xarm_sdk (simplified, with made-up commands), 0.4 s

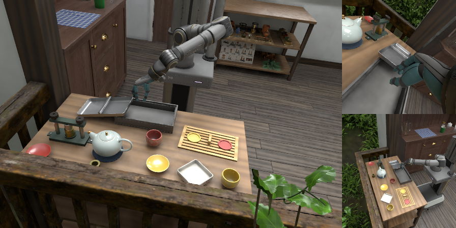R 490 -132 108, 21 2 -98, -1 -100 -2, 22, tips 12 22 106, 19 55 108, 3 58 107. Base. Camera 1425 90 768, -79 -7 -61, -15 98 9
arm.set_servo_cartesian([489.7, -131.8, 108.0, -178.9, -12.3, -0.9])
arm.set_gripper_position(234)
arm.move_thumb(12.1, 21.7, 105.6)
arm.move_index(18.8, 55.0, 108.3)
arm.move_middle(2.8, 58.0, 107.3)
base.move(0.0, 0.0, 0.0)

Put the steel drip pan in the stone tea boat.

arm.set_servo_cartesian([495.0, -220.9, 110.2, -172.0, -11.6, -3.2])
arm.set_gripper_position(550)
arm.move_thumb(13.0, 7.0, 104.5)
arm.move_index(17.7, 71.2, 106.0)
arm.move_middle(3.8, 71.8, 105.1)
